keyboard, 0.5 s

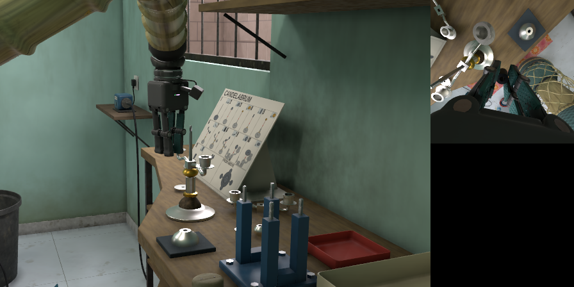R -102 246 1181, 1 100 0, -67 0 -74, 18. Camera 1259, 0 20 98, 100 -1 0

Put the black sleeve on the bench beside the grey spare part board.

> a13 f110 s28 e19 x5
